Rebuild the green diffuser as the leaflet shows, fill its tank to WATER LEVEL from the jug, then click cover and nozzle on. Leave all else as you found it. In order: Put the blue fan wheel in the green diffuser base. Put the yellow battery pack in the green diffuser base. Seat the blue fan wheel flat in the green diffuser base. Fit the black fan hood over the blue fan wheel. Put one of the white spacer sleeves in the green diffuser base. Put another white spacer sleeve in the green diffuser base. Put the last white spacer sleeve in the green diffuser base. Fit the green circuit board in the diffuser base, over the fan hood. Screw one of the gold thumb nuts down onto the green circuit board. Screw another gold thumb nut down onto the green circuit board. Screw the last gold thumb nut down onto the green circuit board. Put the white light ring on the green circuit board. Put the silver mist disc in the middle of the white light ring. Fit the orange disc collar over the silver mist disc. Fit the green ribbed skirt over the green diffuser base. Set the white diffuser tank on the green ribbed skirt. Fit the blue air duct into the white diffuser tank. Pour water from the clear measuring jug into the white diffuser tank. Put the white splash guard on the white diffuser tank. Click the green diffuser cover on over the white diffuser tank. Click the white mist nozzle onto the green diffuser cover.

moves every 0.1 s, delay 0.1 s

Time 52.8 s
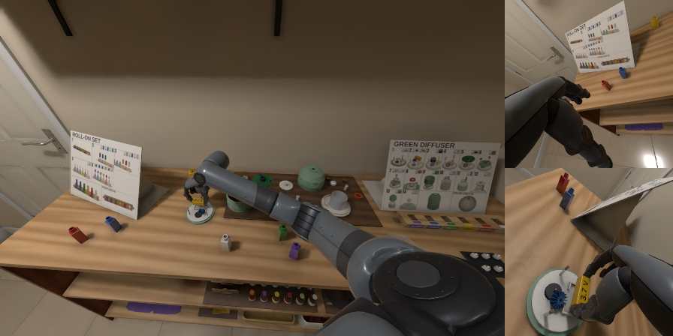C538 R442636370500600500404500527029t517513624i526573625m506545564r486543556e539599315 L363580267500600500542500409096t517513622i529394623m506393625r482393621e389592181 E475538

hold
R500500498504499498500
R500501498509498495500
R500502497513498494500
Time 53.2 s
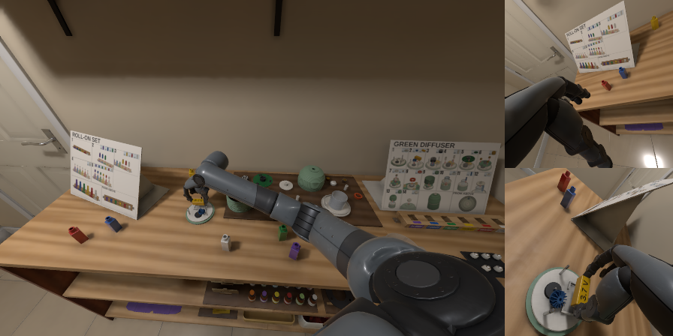C538 R442636370503600507403502526029t517513624i526573625m506545564r486543556e540599315 L363580267500600500542500409096t517513622i529394623m506393625r482393621e389592181 E475538

R500503496515498494500
R500507496510499496500
R501510498503499498500
R501509500
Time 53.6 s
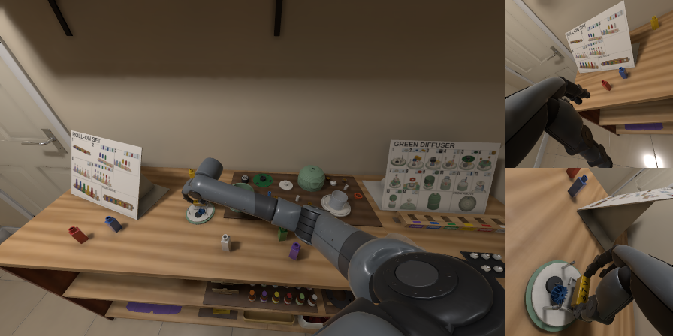C538 R443639370509597521403504524029t517513624i526573625m506545564r486543556e541601314 L363580267500600500542500409096t517513622i529394623m506393625r482393621e389592181 E475538

R500506501
R500504500
R500502499
R499501499
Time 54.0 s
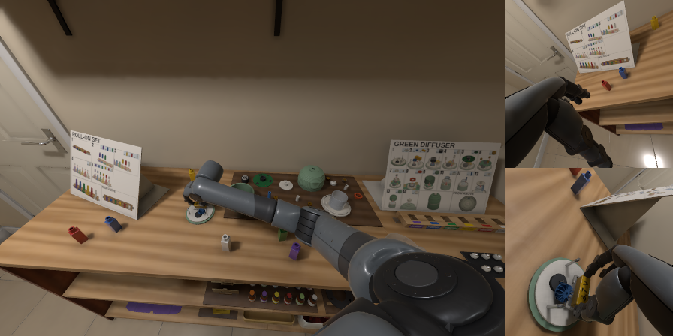C538 R443641370509597521403504524029t517513624i526573625m506545564r486543556e541601314 L363580267500600500542500409096t517513622i529394623m506393625r482393621e389592181 E475538

R498501500
R498501501
hold
R499501500500500502500
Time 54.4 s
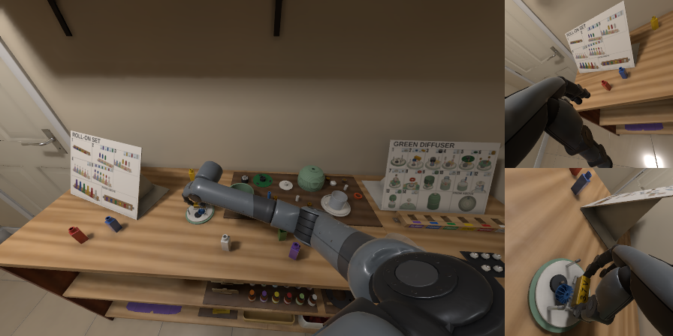C538 R442641370509597521403504524029t517513624i526572625m506545564r486543556e540601314 L363580267500600500542500409096t517513622i529394623m506393625r482393621e389592181 E475538

R500502500500500505500
R501502500500500506500
R502502500500499505500
R501502499500499503500
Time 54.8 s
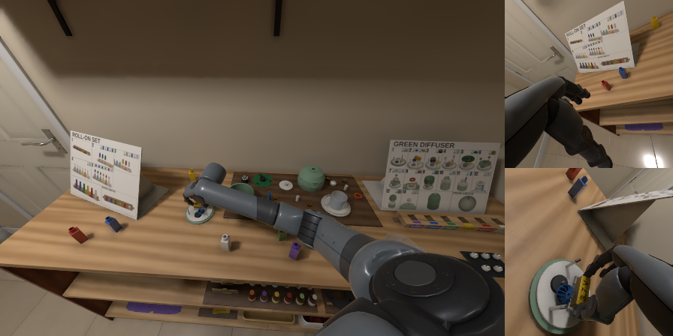C538 R442641369502598521403497523029t517513624i526573625m506545564r486543556e543603312 L363580267500600500542500409096t517513622i529394623m506393625r482393621e389592181 E475538

hold
R500502498
hold
R500502499498500501500
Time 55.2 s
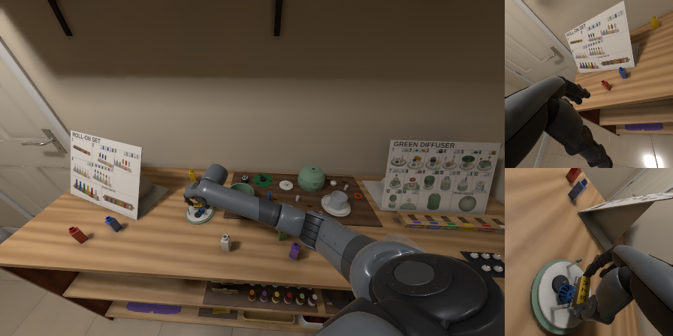C538 R442642369501598521403496523029t516513624i526573625m506545564r486543556e544604312 L363580267500600500542500409096t517513622i529394623m506393625r482393621e389592181 E475538

R500503500495500501500
R500504501493500500500
R500505502493500500500
R501506503493500500500
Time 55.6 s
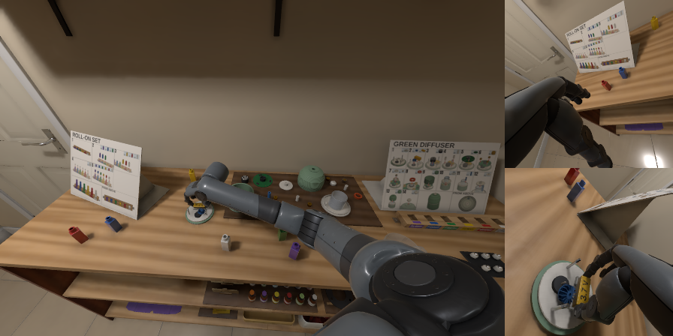C538 R442642369500599514403497524029t516513624i526573625m506545564r486543556e543603313 L363580267500600500542500409096t517513622i529394623m506393625r482393621e389592181 E475538

R501507503492500500500
R501507504492500500500
R501506504492500500500
R500503502
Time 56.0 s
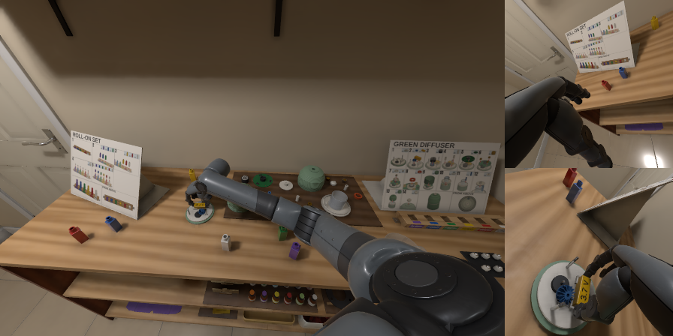C538 R442643370500600502403499524029t517513624i526573625m506545564r486543556e540600315 L363580267500600500542500409096t517513622i529394623m506393625r482393621e389592181 E475538

R500502500498500500500
hold
hold
Rt503522496i498481495
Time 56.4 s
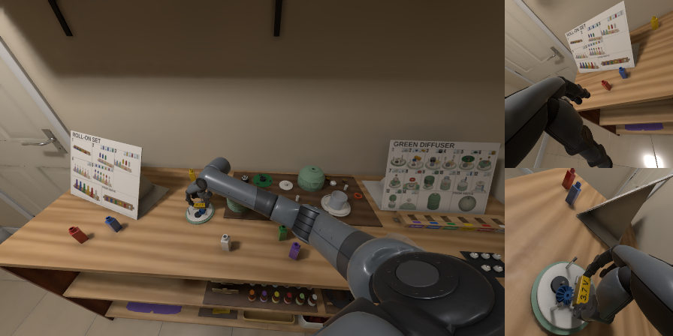C538 R442643370500600500403500524029t517513624i526573625m506545564r486543556e539600315 L363580267500600500542500409096t517513622i529394623m506393625r482393621e389592181 E475538

Rt501507499i499493499
Rt500499500i500501500
Rt500499500i500501500
R501502500t500499500i500502500
Rt500499500i500502500
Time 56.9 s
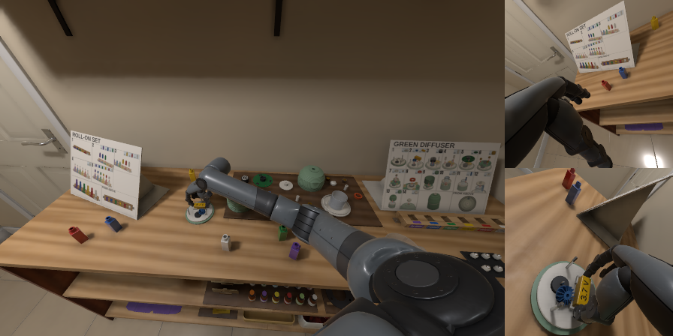C538 R442643370500600500403500524032t516511624i526574625m506545564r486543556e539600315 L363580267500600500542500409096t517513622i529394623m506393625r482393621e389592181 E475538

Rt501496500i501507500m500500502r500499502
Rt501493500i501512500m500499505r500499505
Rt500496500i501511500m500499507r500499505
Rt500499500i501504500m500499507r500499505
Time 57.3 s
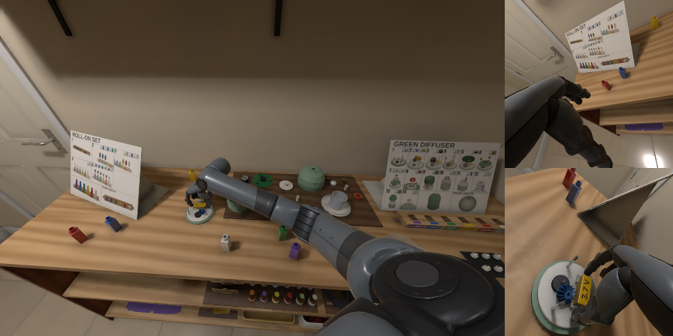C538 R443644370500600500403500524043t517505624i527586625m506544569r487542560e540600315 L363580267500600500542500409096t517513622i529394623m506393625r482393621e389592181 E475538

Rt500502500m500500506r500499505
R500499500i500498500r500499505
R500498500
Rr500499502
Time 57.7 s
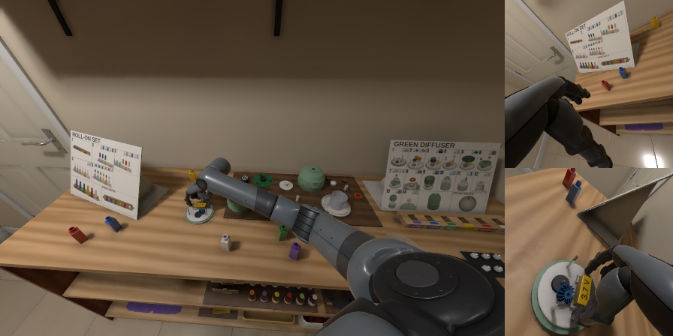C538 R443644370500600500403500524041t517507624i527585625m506543574r487541565e539600315 L363580267500600500542500409096t517513622i529394623m506393625r482393621e389592181 E475538

R500499500
R500499500
R500498500
R500495500
R500492500
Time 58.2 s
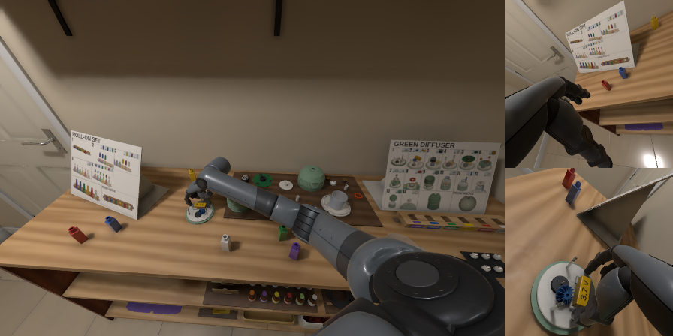C538 R443643370500600500403500524041t517507624i527585625m506544574r487540567e540600315 L363580267500600500542500409096t517513622i529394623m506393625r482393621e389592181 E475538

R500487500
R500485500
R500490500
hold
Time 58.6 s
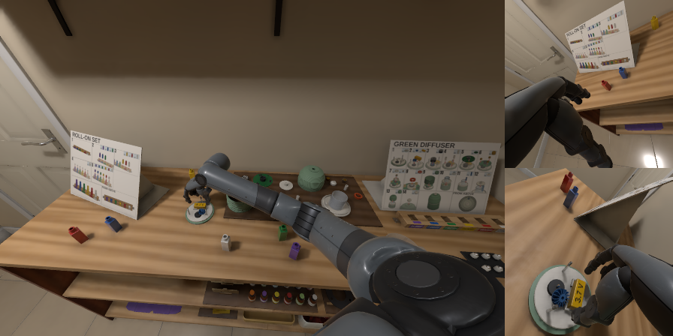C538 R442637370500600500403500524041t517507624i527585625m506544574r487540567e540599316 L363580267500600500542500409096t517513622i529394623m506393625r482393621e389592181 E475538

hold
R500500500
hold
R502495499499499503500t500504500i500494500
R506486499497498507500t500510500i499489500e513499501
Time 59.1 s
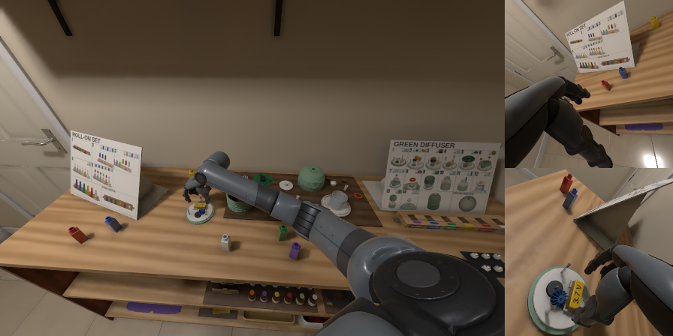C538 R443637370499600500403499524041t517507624i527585625m506544574r487540567e540599316 L363580267500600500542500409096t517513622i529394623m506393625r482393621e390592181 E475538

R512484497494497511500t500510500i499488500
R518492495491496516500t500509500i500495500
R519502495491495517500t500497500i500499500
R514509497493496513500t500503500i499492499m500500499r500500499
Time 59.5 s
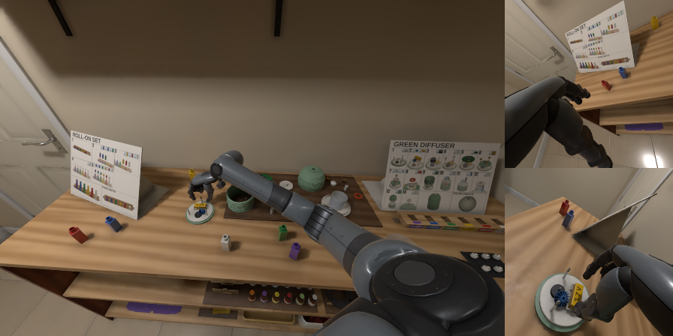C538 R448633368478597488404480518025t517517624i526574625m506544574r487540567e550602313 L363580267500600500542500409096t517513622i529394623m506393625r482393621e389593181 E475538

R507510499496498508500t500499500i500498500m500500501r500501500
R502506499t500505500i500499500r500501500
Rt500505499i500497499m500500501
Rt500513498i499488497m500500497r500500497
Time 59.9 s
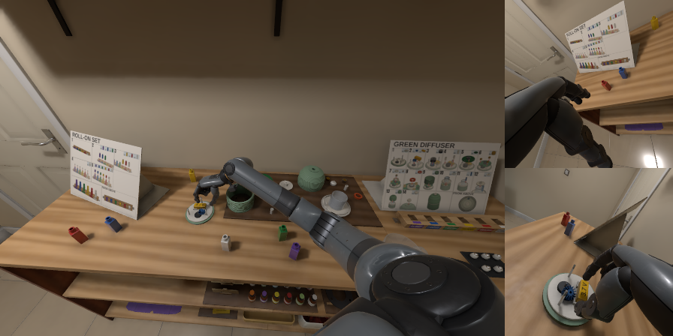C538 R450635367471594485405474518021t517520624i526570625m506544575r487541567e552604311 L363580267500600500542500409096t517513622i529394623m506393625r482393621e390593181 E475538

Rt500501500i500500501m500500499r500499500
R499502499i501506502
R497507497i501508501m500500502
R495512495i500503500
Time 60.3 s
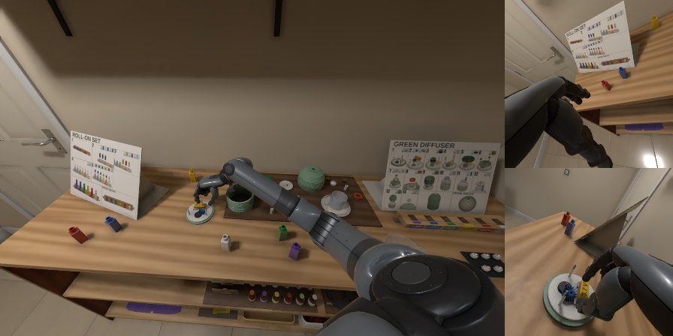C538 R450636367471595485405474518018t517522623i526570625m506543574r487540566e551604311 L363580267500600500542500409096t517513622i529394623m506393625r482393621e389592181 E475538

R493515494
R494516494
R496515496
R497510498
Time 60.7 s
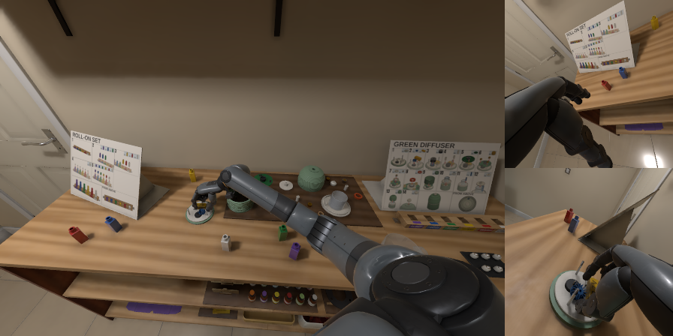C538 R447643364471594484405474518020t517521623i526571625m506544575r487540566e549606309 L363580267500600500542500409096t517513622i529394623m506393625r482393621e390592181 E475538

R499505499
R499505499
hold
Rt499499501
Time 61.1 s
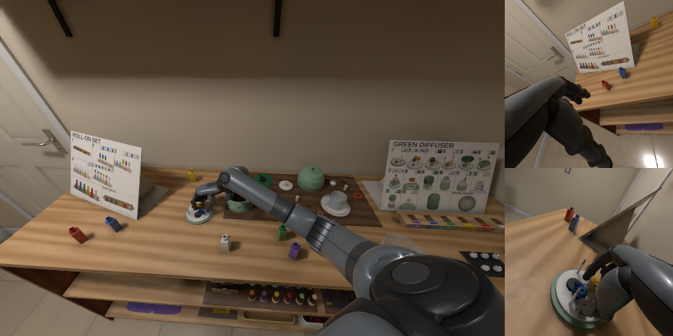C538 R446643365471595485405474518020t517521623i526571625m506544575r487540566e549606310 L363580268500600500542500409096t517513622i529394623m506393625r482393621e389593181 E475538

R499504499500500498500
R499503500501500495500
R499502500502500493500
R499503500502501494500
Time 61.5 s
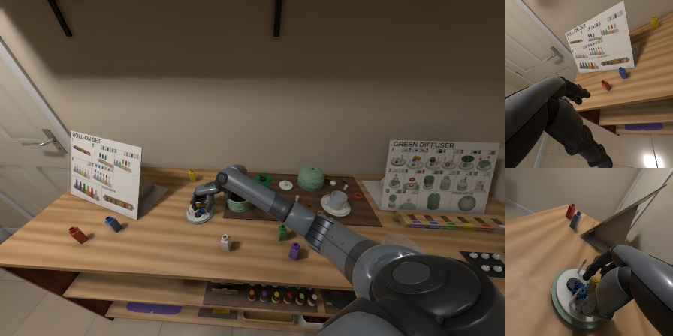C538 R446643364478597487403480517019t517522624i526571625m506544575r487540566e548605311 L363580267500600500542500409096t517513622i529394623m506393625r482393621e389593181 E475538

R499503500501501496500t500498500
R500504500501500496500
R500504500501500497500
hold
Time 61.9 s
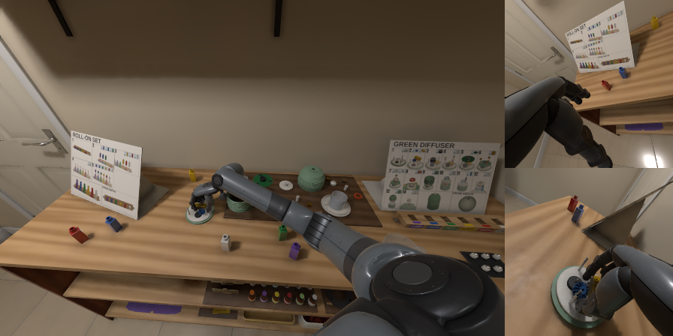C538 R446644365484598489403486518019t517522624i526571625m506544575r487540566e547604312 L363580267500600500542500409096t517513622i529394623m506393625r482393621e389593181 E475538

Rt499497500
hold
R501503500500500500500
R501502500500498500500
R503500499500495500500t499497500
R503499499500494500500t499496500
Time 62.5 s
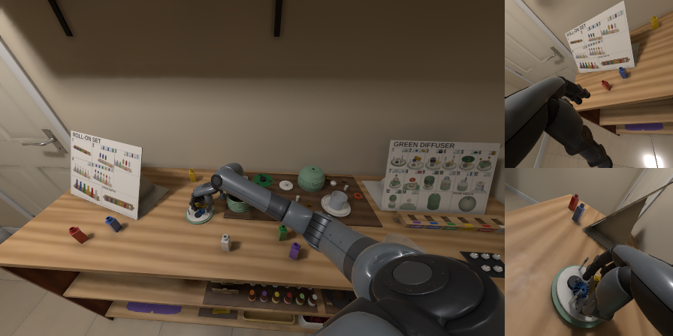C538 R446644364484598489402486516019t517522623i526571625m506544575r487540566e547604312 L363580267500600500542500409096t517513622i529394623m506393625r482393621e390593181 E475538

R502499499
Rt499499500
Rt500501500
Rt501502500
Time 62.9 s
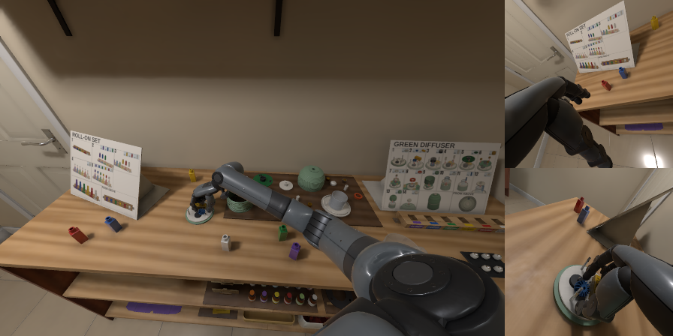C538 R447644364485598488402486511022t516519623i526571625m506544575r487540566e547603312 L363580267500600500542500409096t517513622i529394623m506393625r482393621e390592181 E475538

Rt501505500i500495500
hold
Rt500504500i499494500
Rt500504500i500494500
